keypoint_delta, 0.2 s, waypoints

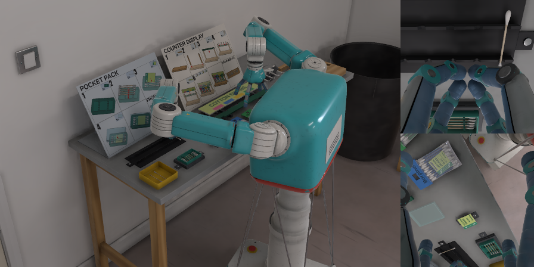R 210 1010 1840, 0 100 0, -46 0 -89, 126, tips 0 -73 123, 72 0 123, 0 72 123, -72 0 123. L -113 1149 1771, 0 100 0, -4 0 100, 8, tips 0 11 122, 11 0 122, 0 -11 122, -10 0 122. Base. Camera 2000, 0 54 84, 100 0 0

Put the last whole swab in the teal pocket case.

R500500500500500500500500500 L509502536498499505499499496t500500500i500500500m500500500r500500500 B500500500
